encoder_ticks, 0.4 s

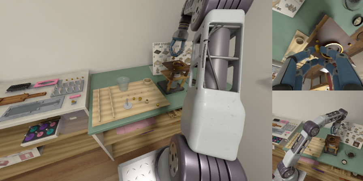R joints 31 41 55 7 102 110, 842 -291 1066, -21 26 -94, -77 -63 0, 11, tips 19 -14 146, 18 13 147, -18 5 144, -18 -6 143. Torso joints 336. Head -18 43. Camera 315 164 1313, 70 -23 -68, -31 -95 0
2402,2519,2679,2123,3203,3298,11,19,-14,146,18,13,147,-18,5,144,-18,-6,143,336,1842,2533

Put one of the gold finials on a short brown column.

2402,2518,2691,2124,3190,3297,0,19,0,141,18,-6,138,-18,-6,138,-18,5,138,336,1840,2533
